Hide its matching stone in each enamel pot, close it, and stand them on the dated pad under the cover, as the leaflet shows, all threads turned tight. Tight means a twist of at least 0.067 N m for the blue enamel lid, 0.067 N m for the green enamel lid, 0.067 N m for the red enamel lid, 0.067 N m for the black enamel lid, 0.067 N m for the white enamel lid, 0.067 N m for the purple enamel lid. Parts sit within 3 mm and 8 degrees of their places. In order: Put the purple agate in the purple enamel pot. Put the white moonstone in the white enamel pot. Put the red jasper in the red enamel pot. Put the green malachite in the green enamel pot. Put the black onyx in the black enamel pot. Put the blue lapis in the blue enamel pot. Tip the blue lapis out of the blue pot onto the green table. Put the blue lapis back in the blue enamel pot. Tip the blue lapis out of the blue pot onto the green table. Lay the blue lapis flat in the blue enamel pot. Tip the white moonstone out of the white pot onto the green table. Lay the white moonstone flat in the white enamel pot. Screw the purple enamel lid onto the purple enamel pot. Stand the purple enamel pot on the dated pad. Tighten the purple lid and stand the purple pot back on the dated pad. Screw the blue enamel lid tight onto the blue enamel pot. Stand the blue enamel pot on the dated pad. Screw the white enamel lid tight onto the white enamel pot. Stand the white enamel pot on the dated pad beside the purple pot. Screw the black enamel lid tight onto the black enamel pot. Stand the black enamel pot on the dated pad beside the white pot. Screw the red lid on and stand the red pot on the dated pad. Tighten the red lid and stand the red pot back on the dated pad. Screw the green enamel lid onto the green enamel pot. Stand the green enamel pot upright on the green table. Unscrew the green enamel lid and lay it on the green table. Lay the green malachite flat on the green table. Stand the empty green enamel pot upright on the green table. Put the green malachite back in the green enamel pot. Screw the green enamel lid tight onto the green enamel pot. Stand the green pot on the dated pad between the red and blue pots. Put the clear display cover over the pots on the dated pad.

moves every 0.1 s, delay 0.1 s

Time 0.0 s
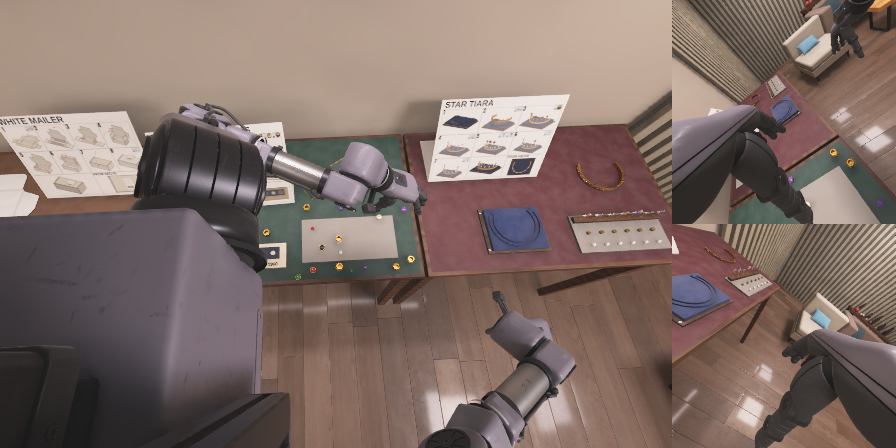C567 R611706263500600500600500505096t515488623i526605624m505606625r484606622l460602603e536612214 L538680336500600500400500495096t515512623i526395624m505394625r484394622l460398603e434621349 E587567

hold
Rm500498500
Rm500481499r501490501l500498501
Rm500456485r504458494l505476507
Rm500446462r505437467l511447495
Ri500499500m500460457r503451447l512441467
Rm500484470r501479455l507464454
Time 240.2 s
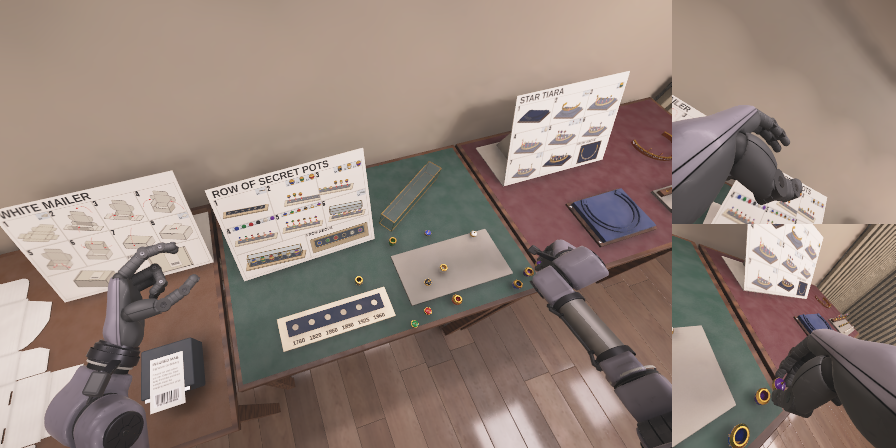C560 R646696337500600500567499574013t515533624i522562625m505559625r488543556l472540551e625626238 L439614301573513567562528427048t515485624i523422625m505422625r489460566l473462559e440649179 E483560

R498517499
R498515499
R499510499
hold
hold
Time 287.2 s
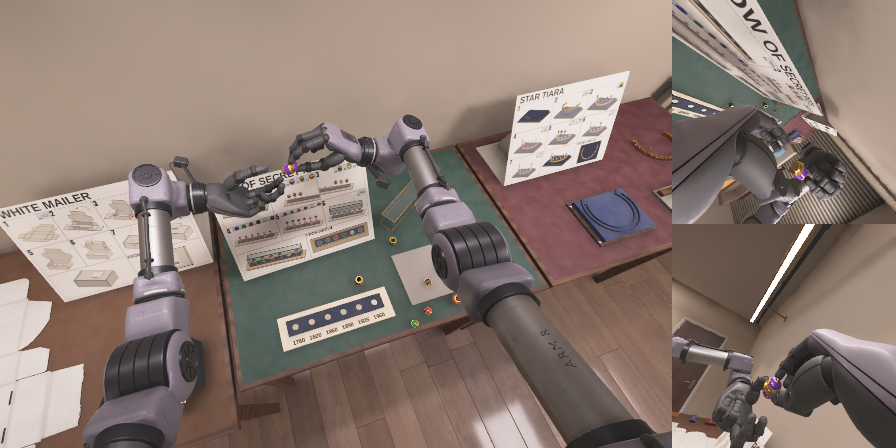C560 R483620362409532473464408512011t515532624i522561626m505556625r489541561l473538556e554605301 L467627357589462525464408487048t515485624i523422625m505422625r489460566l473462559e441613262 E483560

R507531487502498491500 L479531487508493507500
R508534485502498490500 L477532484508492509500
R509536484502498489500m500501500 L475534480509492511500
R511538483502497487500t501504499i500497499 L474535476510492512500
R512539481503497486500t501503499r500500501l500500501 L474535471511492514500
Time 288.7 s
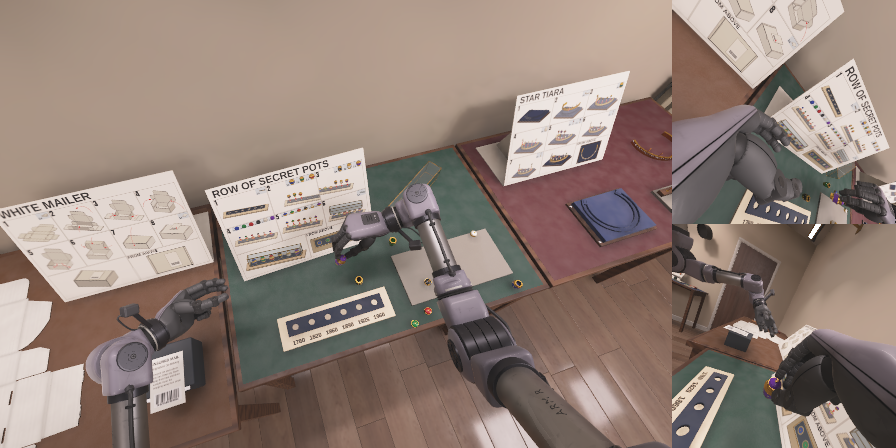C560 R509677333456586474412453497010t515533624i522561626m505555625r489541561l473538555e566638271 L437668305590518539541437434048t515485624i523422625m505422625r489460566l473462559e436649192 E483560

R528523475503501485500t501504499r500500502 L512486453512507518500
R527519477503501485500t501506499i500496499m500499500r500500501 L514483459511507515500
R525518478503501486500t501510498i500494498m500498499r500501498l500501499 L515481464510506513500
R523520480503501487500l500500498 L515481469509506511500
R519522483503500490500t501507498r500500497l500500498 L513484476507506508500
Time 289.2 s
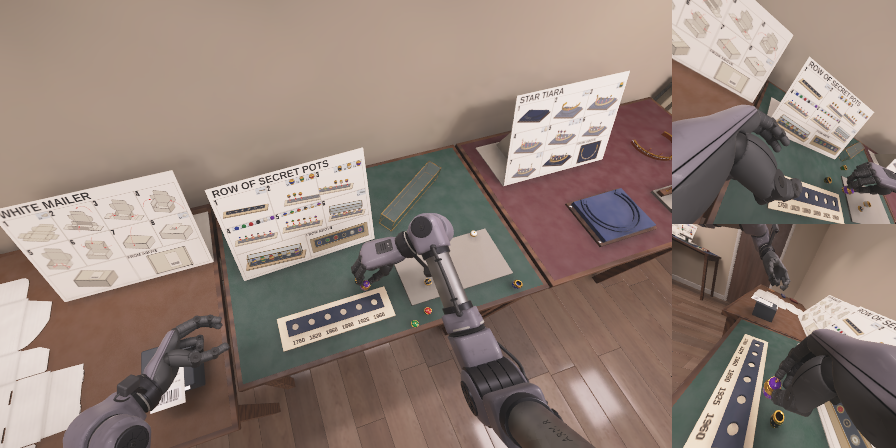C560 R524689321480596479402479496010t515533624i522561626m505555624r489541562l473538556e571646256 L443661281585539536549468419048t515485624i523422625m505422625r489460566l473462559e435643163 E483560

R511520491502500494500t501504499i500495499r500501497l500501498 L508491487504504504500
R503516498t501503499m500501501r500500499l500501499
R500512501t502502500i500496499r500500501l500500501
R500507501m500501501r500499503
R500503500t501502499i500497499m500501500l500499502
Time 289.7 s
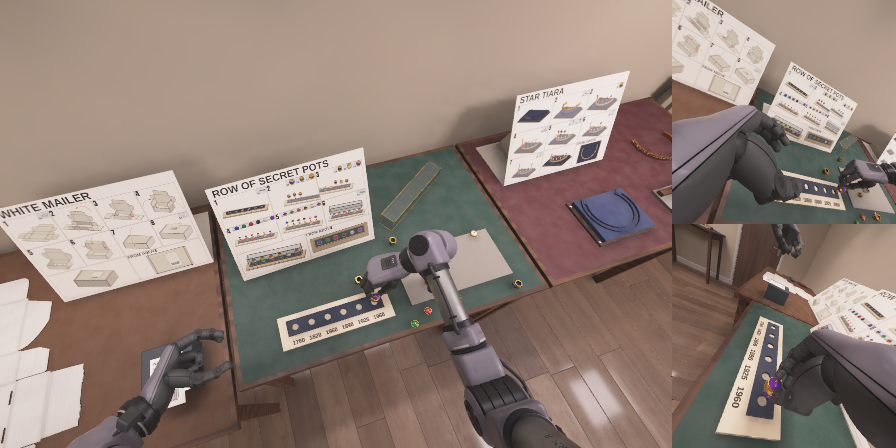C560 R529699316489598482401488497010t515533625i522561626m505555624r488542559l473539553e572648250 L447657274583543534547477415048t515485624i523422625m505422625r489460566l473462559e434640155 E483560

R500501500t500503499m500501500r500499503l500499502
Rl500499502
Rr500500502l500500502
Rt501505499i500497499l500500501
Rm500499500r500500499
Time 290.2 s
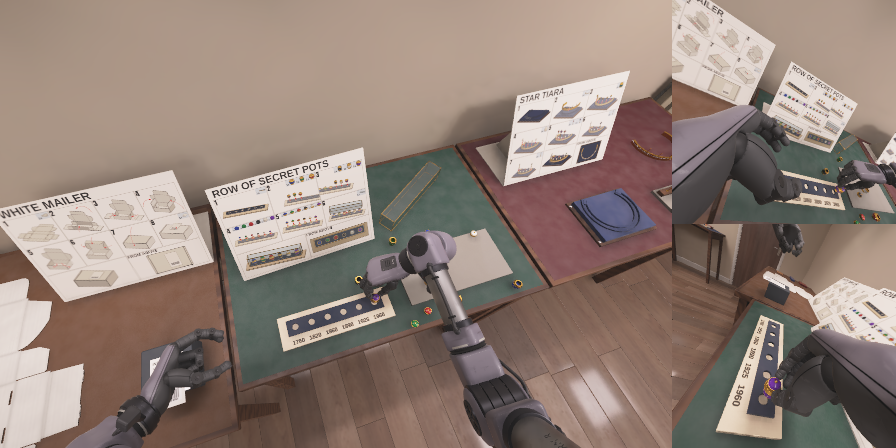C560 R529700316489598482401488496011t515532625i522561626m505556625r489540563l473538557e572648251 L447657274584543534547477415048t515485624i523422625m505422625r489460566l473462559e434640155 E483560

Rl500500499
Rt501504499
Rt501503499
Rm500501500
R500501500499500499500t500502499r500500501l500500501
R500505501497500498500t500503499
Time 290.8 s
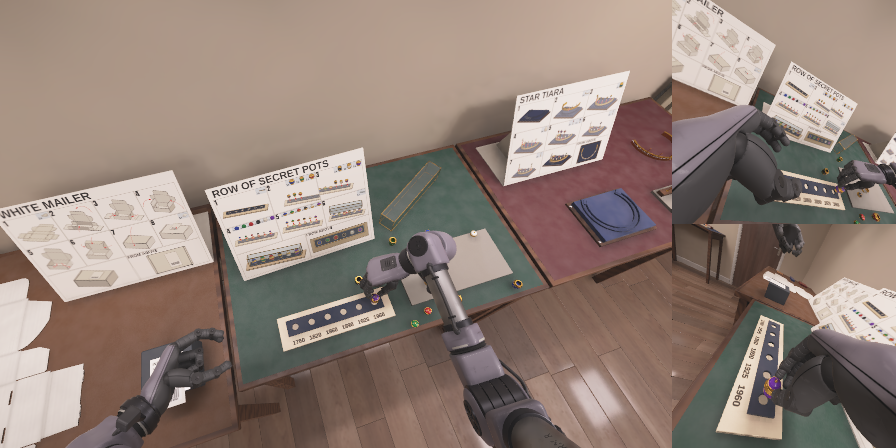C560 R529700316489598482401488496010t515533624i522561626m505555625r489540562l473538556e572648251 L447657274584543534547477415048t515485624i523422625m505422625r489460566l473462559e434640156 E483560

R500507501495500496500t501505499i500496499m500499500
R500507501496500496500r500500499l500500499
R500506501498500498500
R501505500499500499500r500501498l500501498
R500504500
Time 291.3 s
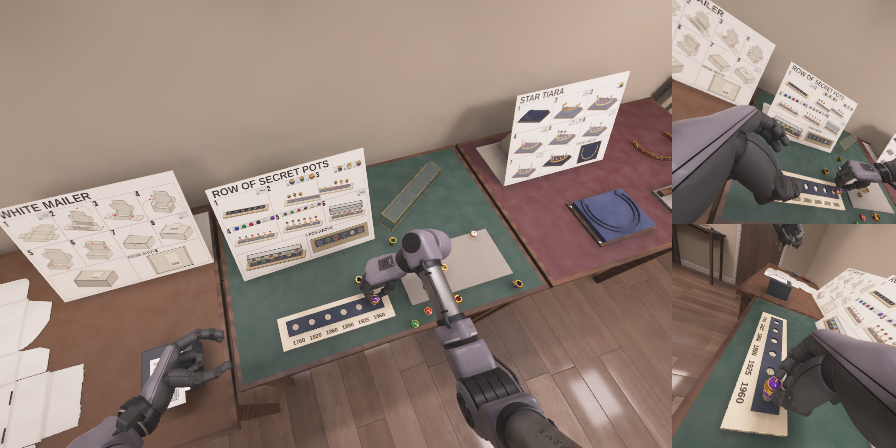C560 R530703316494597476400493497010t515533624i522561626m505555625r489540562l473538556e569647254 L447657274584543534547477415048t515485624i523422625m505422625r489460566l473462559e434640155 E483560

R500504500
R500504500
R500503501t501503499
R500503500m500501500r500500501
Rl500499501
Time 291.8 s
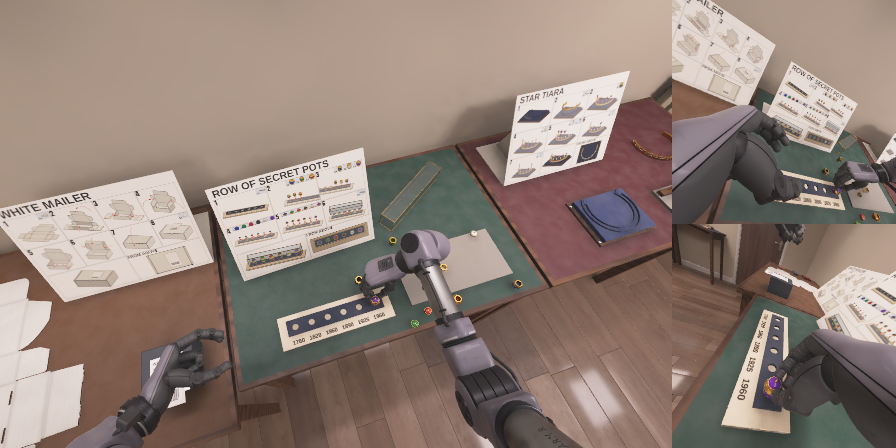C560 R530705316494597476400493497010t515533624i522561626m505555625r488541561l473539555e568647254 L447657274584543534547477415048t515485624i523422625m505422625r489460566l473462559e434640155 E483560

R500501500r500499501
Rt501505499m500499500
hold
Rr500500499l500501499
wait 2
Rt500503500i500497500
Rt500501500i500499500
Rt500499500i500500499
Ri500501499m500501500
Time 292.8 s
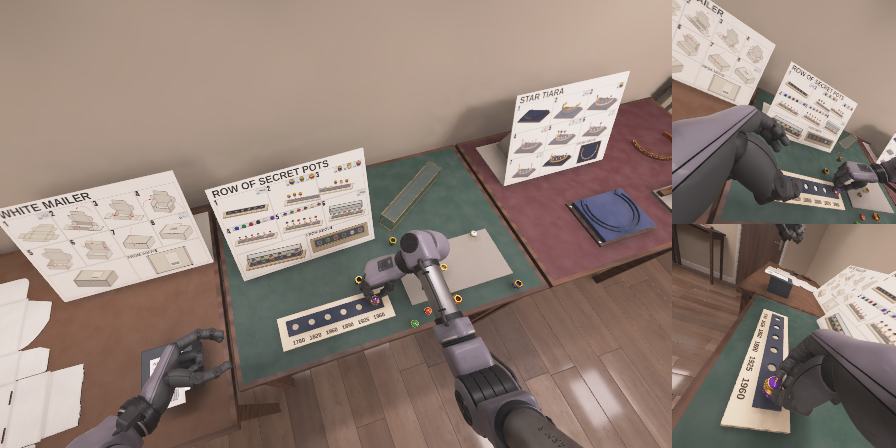C560 R530705317494597476400493497010t515533625i522561626m505555625r489541561l473539555e568647254 L447657274584543534547477415048t515485624i523422625m505422625r489460566l473462559e434640155 E483560

Rt500499500i500501500m500502500
Rt500499500i500502500m500502500
Rt500496500i500504500m500504500
Rt501493500i501506500m500510501r500500502l500499502
Rt501495500i500504500m500510501r500500504l500499503
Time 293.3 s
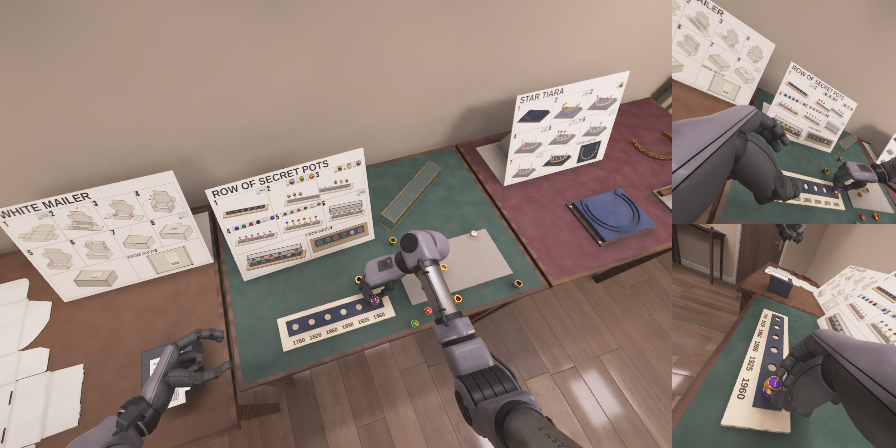C560 R530705317494597476400493497015t514531625i522564625m505557625r489541561l473539555e568647254 L447657274584543534547477415048t515485624i523422625m505422625r489460566l473462559e434640155 E483560

Rl500499504
Rm500503500r500500503
hold
hold
hold
R500492500
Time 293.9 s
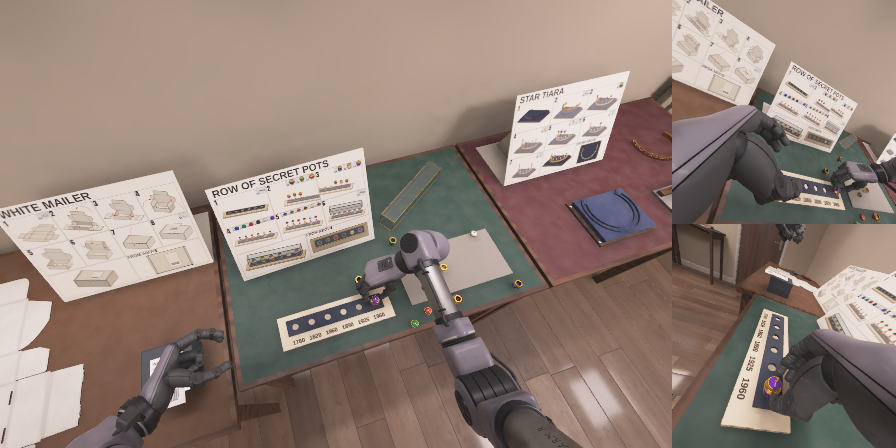C560 R530705317494597476400493497027t515526624i522568625m505568625r489540566l473538559e568647254 L447657274584543534547477415048t515485624i523422625m505422625r489460566l473462559e434640155 E483560

R500484499501500499500
R500482497508500498500
R500485494515500496500
R500492491517499496500
R500499491514499497500
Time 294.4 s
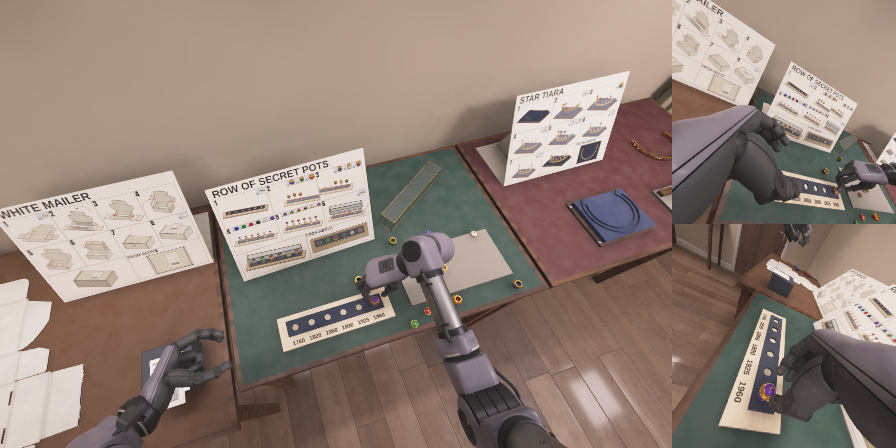C560 R530699315498599490400498496027t515526625i522568625m505568625r489540566l473538559e569649247 L447657274584543534547477415048t515485624i523422625m505422625r489460566l473462559e434640155 E483560

R500501495508500498500
R500501498
hold
hold
hold
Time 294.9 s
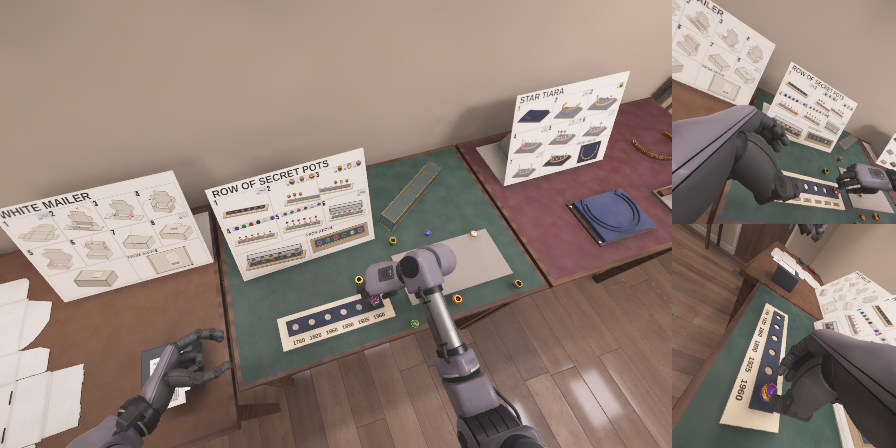C560 R530699314500600500400500496027t515526625i522568625m505568625r489540566l473538559e568651240 L447657274584543534547477415048t515485624i523422625m505422625r489460566l473462559e434640155 E483560

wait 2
R500504500
R500509501
R500512501
R500511500
R500510499
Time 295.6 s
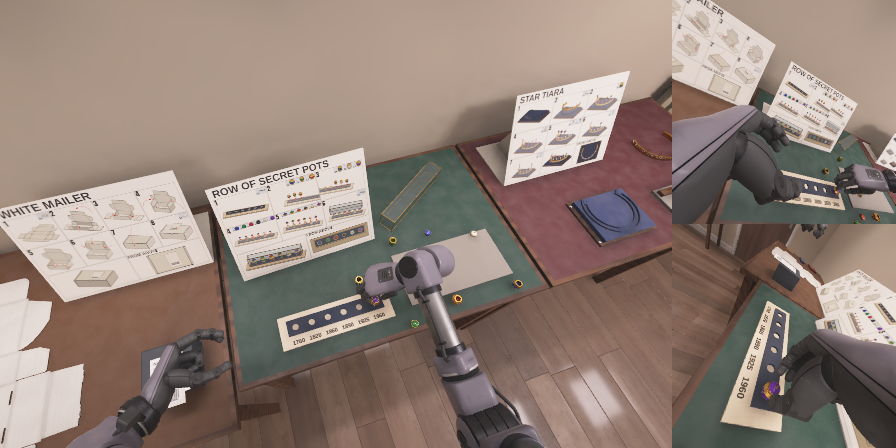C560 R530702314500600500400500496027t515526625i522568625m505568625r489540566l473538559e567650240 L447657274584543534547477415048t515485624i523422625m505422625r489460566l473462559e434640156 E483560

R500508500
R500506500
R500503500
hold
hold
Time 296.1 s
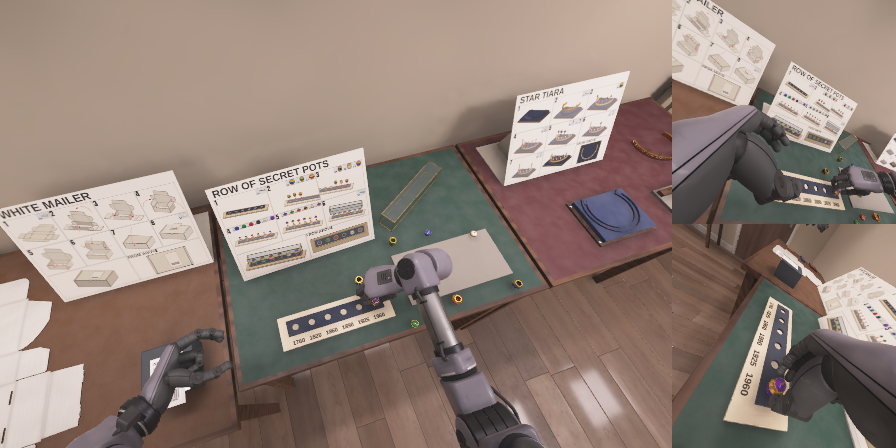C560 R530705314500600500400500496027t515526625i522568625m505568625r489540566l473538559e567650240 L447657274584543534547477415048t515485624i523422625m505422625r489460566l473462559e434640155 E483560

Rt500503500i500498500m500498500
Rt500506500i500495500m500495500
Ri500495500m500495500
Rt500505500i499495500m500495500
Rt500501500i500499500m500499500
Rt501509497i500495498m500496498r500500499
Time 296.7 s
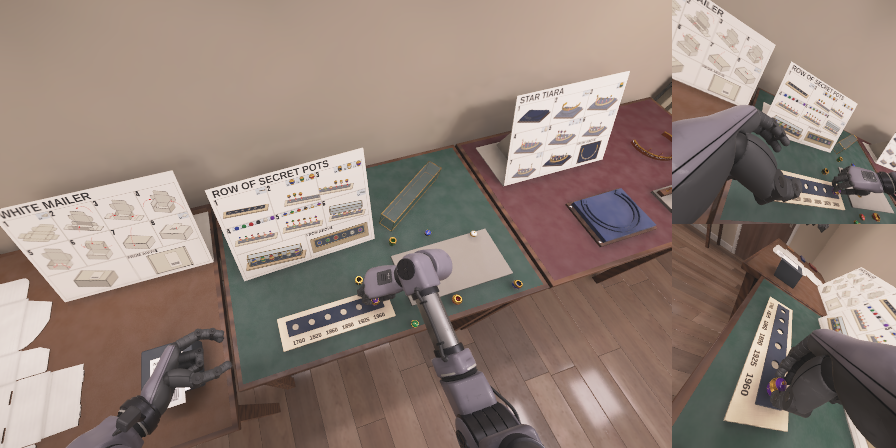C560 R530706314500600500400500496016t515531625i522563626m505562625r489540566l473538559e567651240 L447657274584543534547477415048t515485624i523422625m505422625r489460566l473462559e434640155 E483560

Rt502519493i499491497m500492496r500500497l500500497
Rt501514495i499493497m500494497
Rt501516494i499490497m500491496r500500497
Rt502518494i499488496m500490496r500500497l500500498
R500500500t502518493l500500498
